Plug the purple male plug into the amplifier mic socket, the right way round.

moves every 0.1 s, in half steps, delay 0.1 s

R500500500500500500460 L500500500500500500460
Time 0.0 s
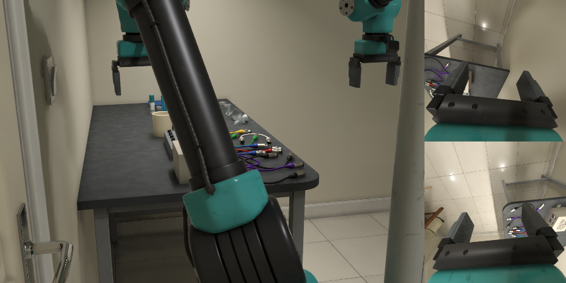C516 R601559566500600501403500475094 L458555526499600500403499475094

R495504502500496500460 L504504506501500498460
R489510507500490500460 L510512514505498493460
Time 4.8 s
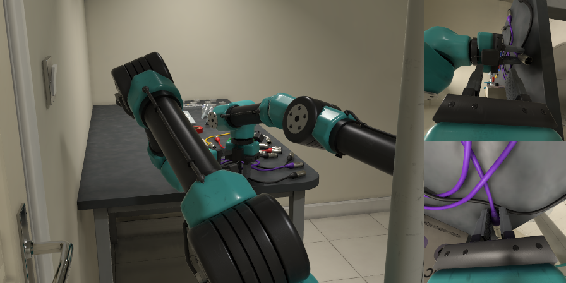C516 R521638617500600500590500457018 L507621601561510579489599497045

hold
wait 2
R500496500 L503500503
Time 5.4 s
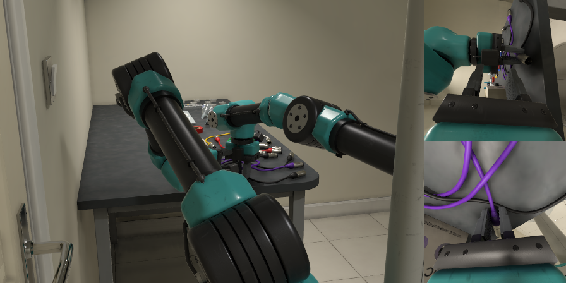C516 R521637617500600500590500457018 L508621602561510579489599497045

R497470501502506507500 L508500512
R499460502503514516500 L507500511
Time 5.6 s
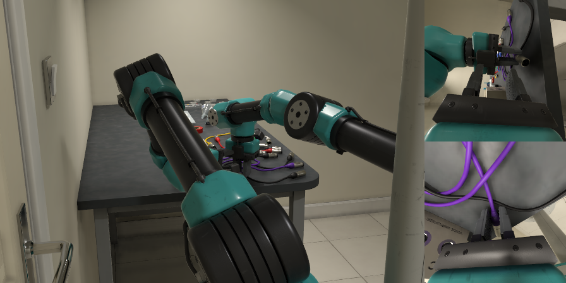C516 R521635617499600501590502456018 L509621603561510579489599497045

R499460502504520523500 L505502508
R499458502503522527500
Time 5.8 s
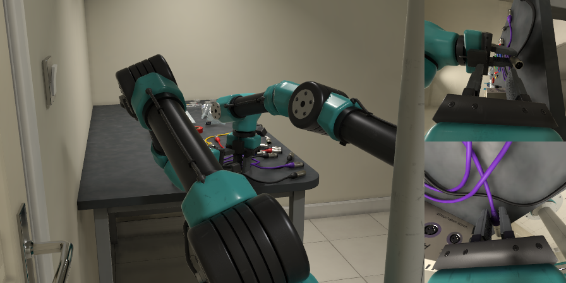C516 R520631617492600502587508451018 L509621604561510579489599497045

R497464501504522525500
R499474502504516518500
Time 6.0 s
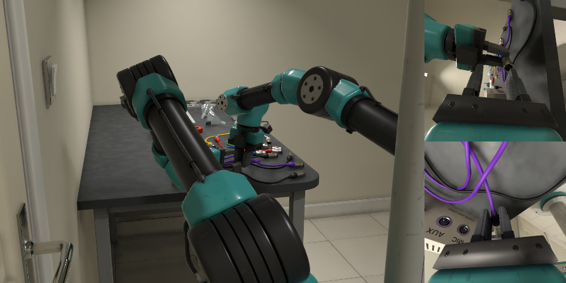C516 R520626617482598505581517444018 L510621604561510579489599497045

R499482502501510513500
hold
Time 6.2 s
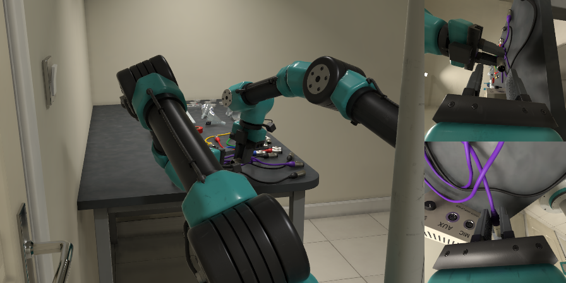C516 R520624617477597507576523440018 L510621604561510579489599497045

hold
hold
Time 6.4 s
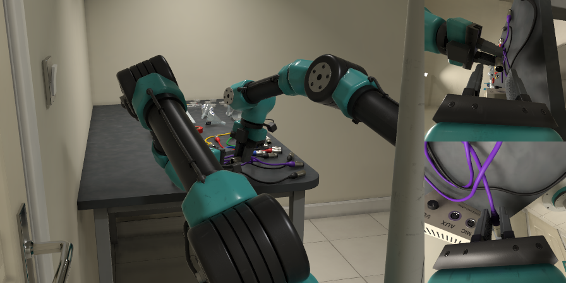C516 R520623617475597507575524439018 L510621604561510579489599497045

hold
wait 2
L501502503500500500485
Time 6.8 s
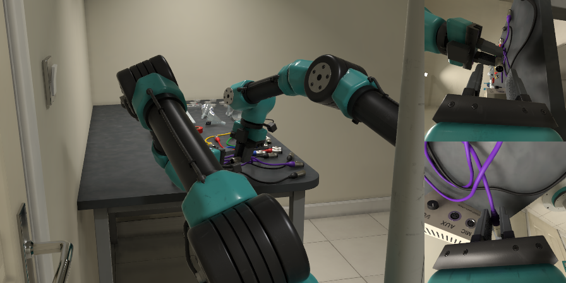C516 R520623618475597507575524439018 L510621604561510579489599497045

L504504506
L508508512
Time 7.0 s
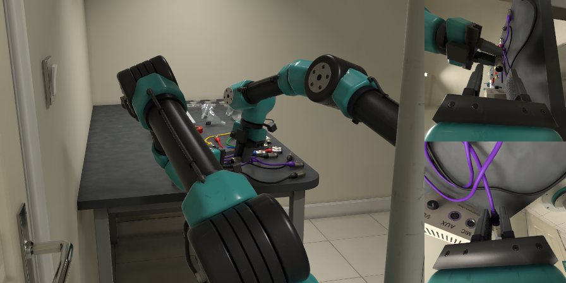C516 R520623618475597507575524439018 L510622605561510579489599497041

L511512517
L514512520497498501500
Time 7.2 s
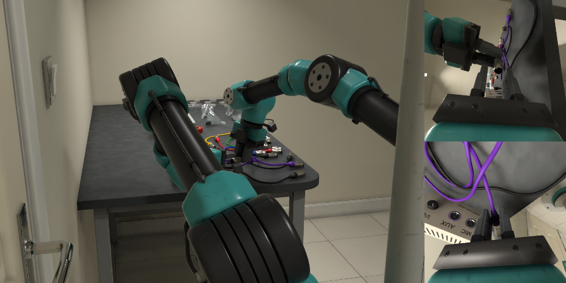C516 R520623618475597507575524439018 L511623606561510579489599497030

L516508521
L515506518
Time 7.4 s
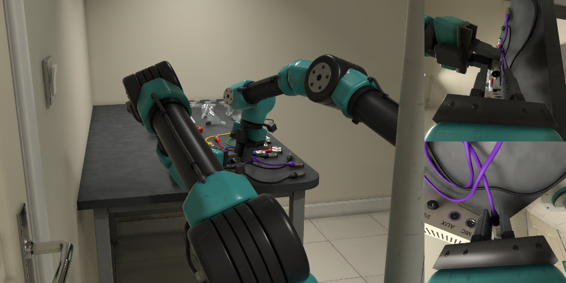C516 R520623618475597507575524439018 L512624608560511579488599496030

L511506517
L508502512
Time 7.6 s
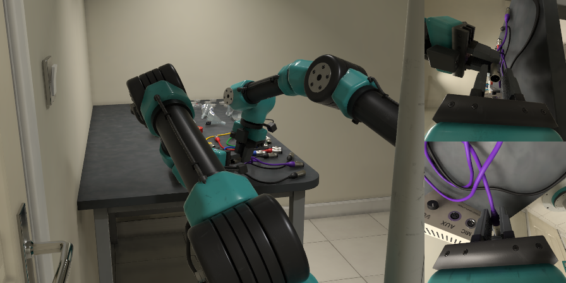C516 R520623618475597507575524439018 L514624610560511579488599495030

L504500506
L501500503
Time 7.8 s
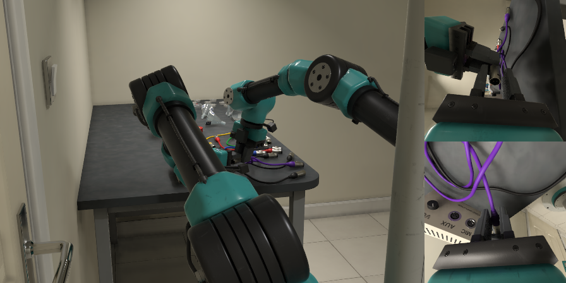C516 R520623618475597507575524439018 L515624611560511579488599495030

hold
hold
L500500500500500500470
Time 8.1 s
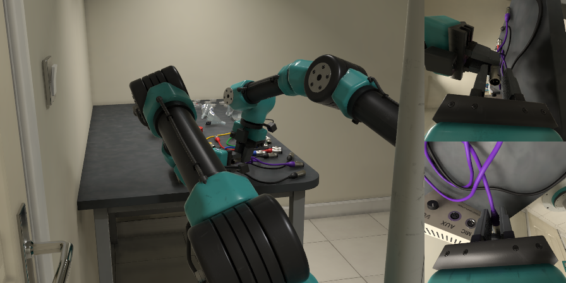C516 R520623618475597507575524439018 L515625612560511579488599495030

hold
hold
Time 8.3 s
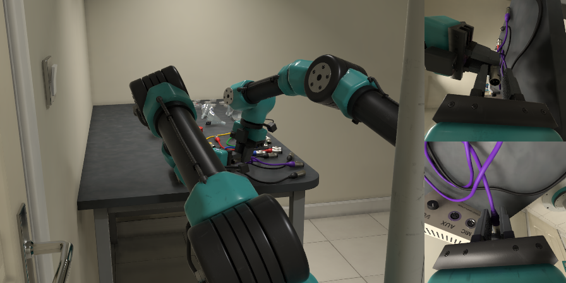C516 R520623618475597507575524439018 L515625612560511579488599495026

hold
hold
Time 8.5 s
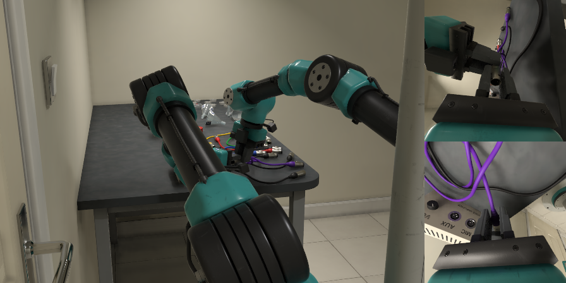C516 R520624618475597507575524439018 L515624612560511579488599495019

hold
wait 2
R500498500500500500510
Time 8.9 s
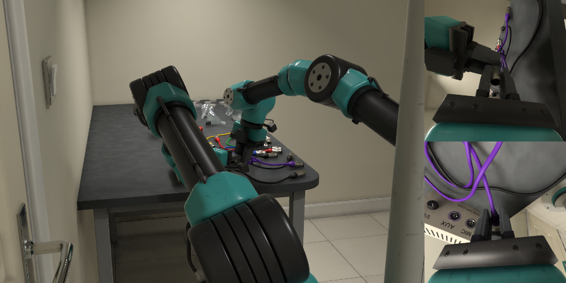C516 R520624618475597507575524439018 L515624612560511579488599495018

hold
hold
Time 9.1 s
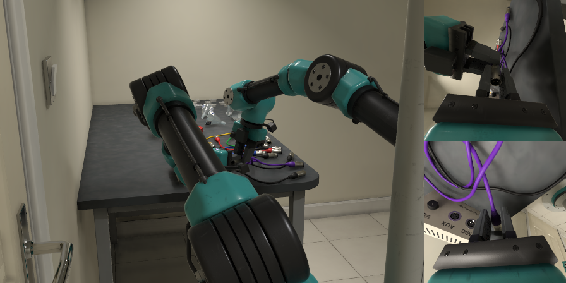C516 R520623618475597507575524439026 L515625612560511579488599495018

hold
R500500500500500500510 L502498501498500495500
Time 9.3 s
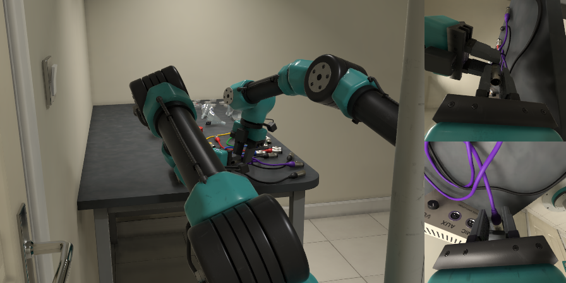C516 R520623618475597507575524439028 L515625612560511579488599495018

L502500501492500488500
R500498500 L500500500483498477500
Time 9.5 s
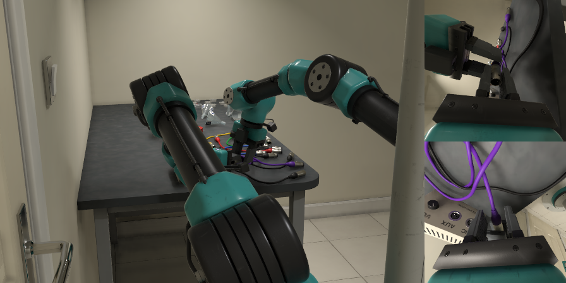C516 R520623618475597507575524439038 L515625612561511579491599493018

L500500500472494462500
L500500500461492449500
